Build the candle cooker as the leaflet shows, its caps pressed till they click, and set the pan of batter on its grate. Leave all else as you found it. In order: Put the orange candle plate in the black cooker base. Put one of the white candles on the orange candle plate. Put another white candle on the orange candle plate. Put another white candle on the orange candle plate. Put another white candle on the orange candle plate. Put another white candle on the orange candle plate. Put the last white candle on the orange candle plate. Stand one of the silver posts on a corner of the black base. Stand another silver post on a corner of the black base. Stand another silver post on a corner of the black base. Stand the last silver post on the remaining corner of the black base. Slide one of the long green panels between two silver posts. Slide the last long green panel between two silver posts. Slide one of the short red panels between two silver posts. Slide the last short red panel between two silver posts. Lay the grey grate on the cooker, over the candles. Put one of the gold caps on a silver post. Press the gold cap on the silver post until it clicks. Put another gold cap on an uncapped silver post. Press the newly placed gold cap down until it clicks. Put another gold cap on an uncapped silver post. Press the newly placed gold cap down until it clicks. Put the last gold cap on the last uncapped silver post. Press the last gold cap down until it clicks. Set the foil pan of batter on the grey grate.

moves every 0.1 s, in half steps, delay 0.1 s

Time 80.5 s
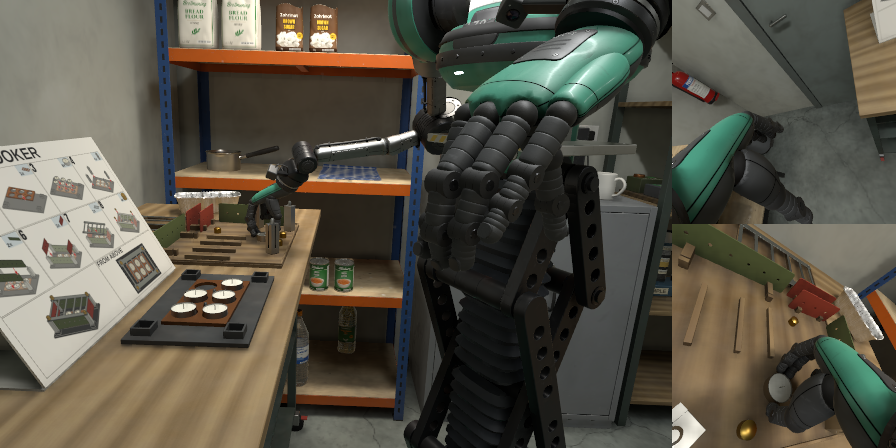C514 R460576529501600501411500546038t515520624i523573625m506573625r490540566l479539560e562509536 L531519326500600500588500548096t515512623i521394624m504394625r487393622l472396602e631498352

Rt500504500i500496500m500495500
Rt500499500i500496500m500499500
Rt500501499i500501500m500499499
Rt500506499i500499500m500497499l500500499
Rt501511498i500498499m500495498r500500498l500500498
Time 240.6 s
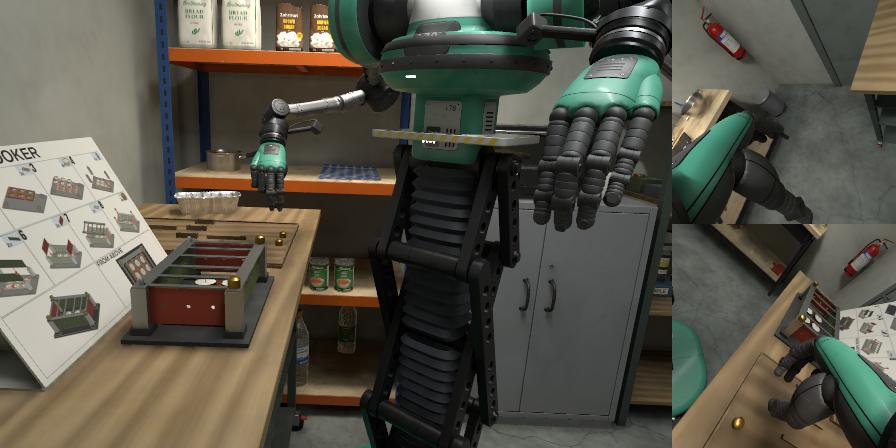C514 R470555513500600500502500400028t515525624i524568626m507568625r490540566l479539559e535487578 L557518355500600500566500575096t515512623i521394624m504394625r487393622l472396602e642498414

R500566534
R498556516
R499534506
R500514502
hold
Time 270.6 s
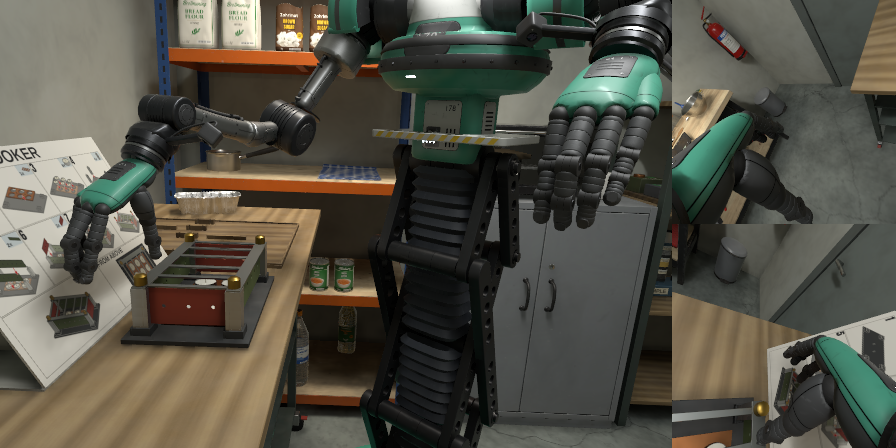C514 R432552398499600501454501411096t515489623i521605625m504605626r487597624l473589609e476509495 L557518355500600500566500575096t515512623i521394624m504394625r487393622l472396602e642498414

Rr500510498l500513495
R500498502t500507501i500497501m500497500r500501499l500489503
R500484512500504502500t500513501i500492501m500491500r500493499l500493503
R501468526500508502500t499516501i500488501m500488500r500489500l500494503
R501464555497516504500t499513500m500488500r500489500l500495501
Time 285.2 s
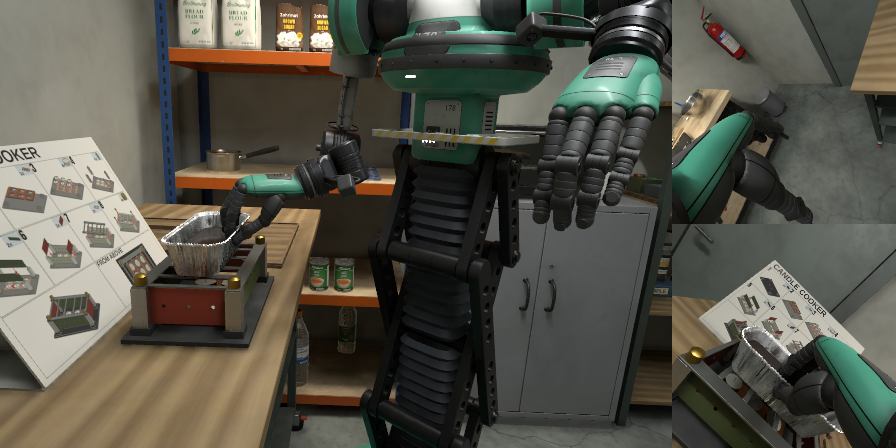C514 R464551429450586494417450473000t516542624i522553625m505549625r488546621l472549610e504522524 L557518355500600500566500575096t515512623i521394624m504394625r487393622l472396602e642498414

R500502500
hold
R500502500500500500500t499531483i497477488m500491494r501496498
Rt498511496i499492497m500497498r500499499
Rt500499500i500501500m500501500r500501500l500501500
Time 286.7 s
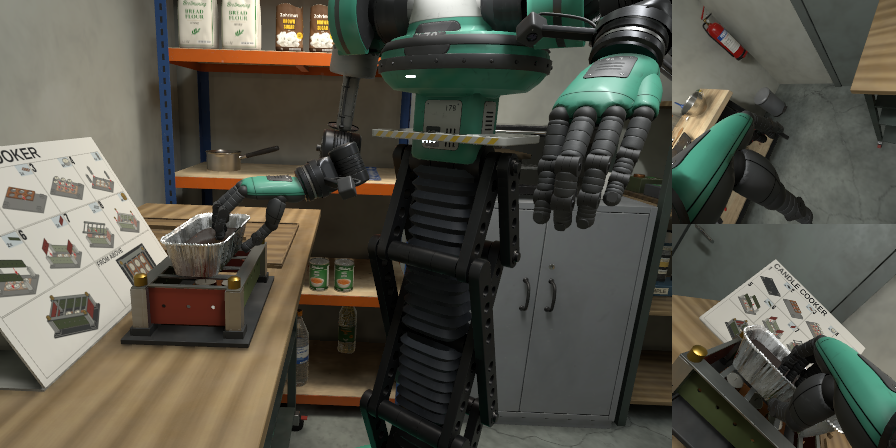C514 R464552429450586494417450473032t515524624i521571625m504570625r488569622l473571609e504522524 L557518355500600500566500575096t515512623i521394624m504394625r487393622l472396602e642498414

Rl500501500
hold
hold
R500476502
R500448502t500497500i500504500m500504500r500504500l500504500
R500422500t500491500i500509500m500509500r500509500l500509500
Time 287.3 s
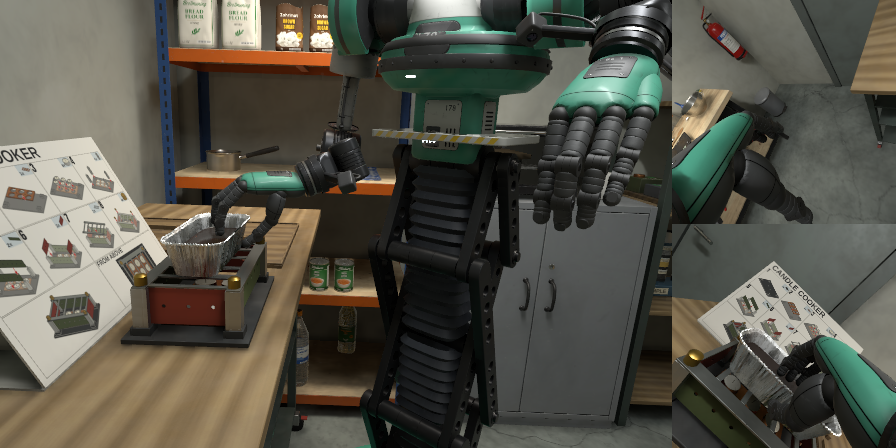C514 R464547429450586494417450474033t515523624i521571625m504571625r487572622l472574609e504522524 L557518355500600500566500575096t515512623i521394624m504394625r487393622l472396602e642498414

R502404500t500486500i500513500m500513500r500513500l500512500
R501394506e490500481
R500392512l500505500e488500480
R502404529i500502500e491500491
R502422543
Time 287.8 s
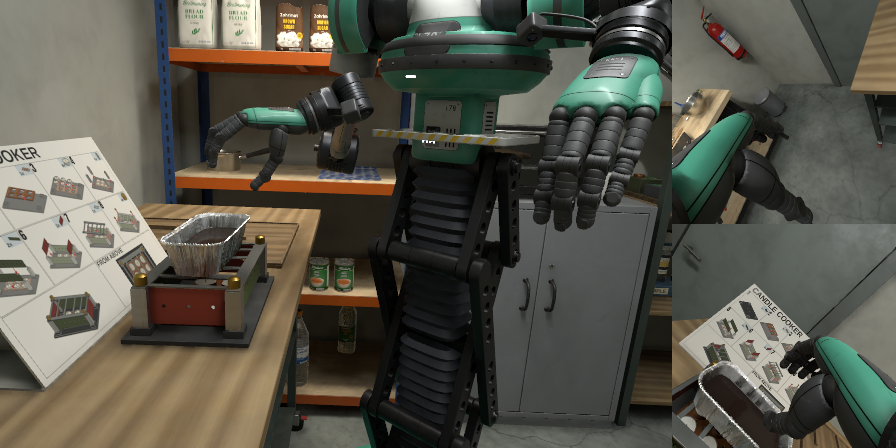C514 R464520432450586494417450474060t515509624i521584625m504584625r487584622l472587609e503523520 L557518355500600500566500575096t515512623i521394624m504394625r487393622l472396602e642498414

R503456551
R504484549
R502500531
hold
R500500500
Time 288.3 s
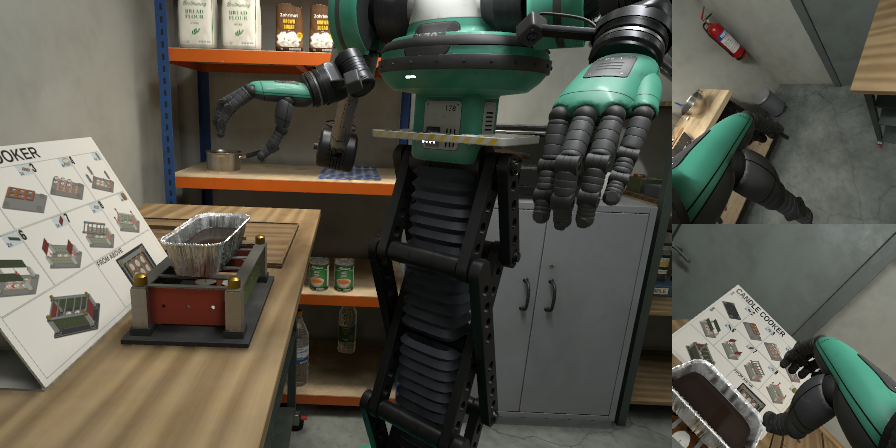C514 R464514441450586494418450474060t515509624i521584625m504584625r487584622l472587609e502522527 L557518356500600500566500575096t515512623i521394624m504394625r487393622l472396602e642498414

hold
hold
hold
hold
hold
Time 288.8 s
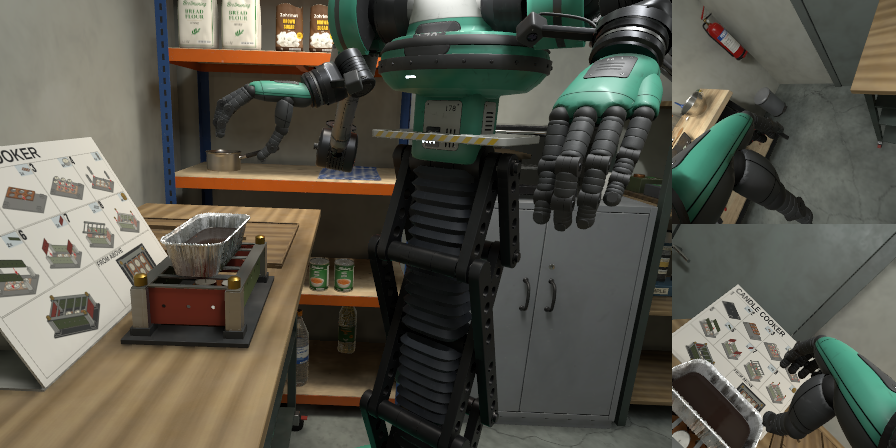C514 R464514441450586494418450474060t515509624i521584625m504584625r487584622l472587609e502522527 L557518355500600500566500575096t515512623i521394624m504394625r487393622l472396602e642498414

hold
hold
hold
hold
hold
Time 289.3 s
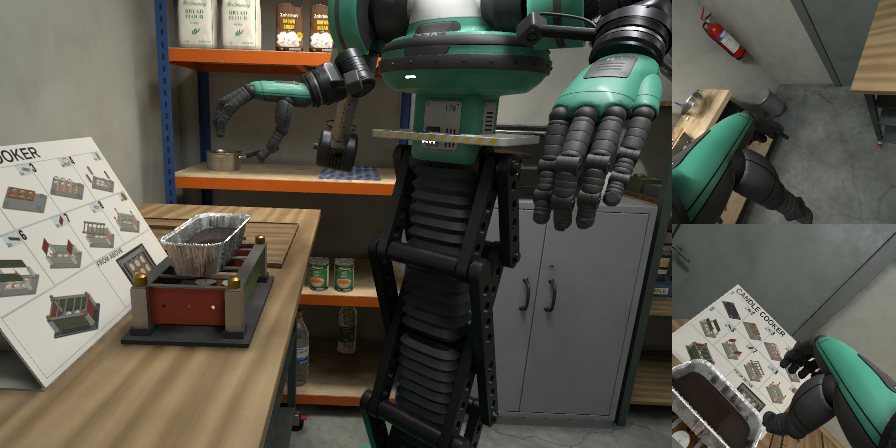C514 R464514441450586494418450474060t515509624i521584625m504584625r487584622l472587609e502522527 L557518355500600500566500575096t515512623i521394624m504394625r487393622l472396602e642498414

hold
hold
hold
hold
hold
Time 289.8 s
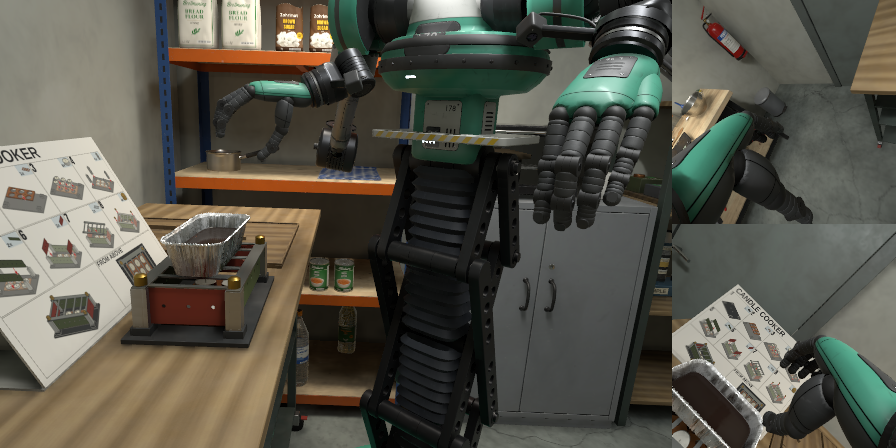C514 R464514441450586494418450474060t515509624i521584625m504584625r487584622l472587609e502522527 L557518355500600500566500575096t515512623i521394624m504394625r487393622l472396602e642498414

done
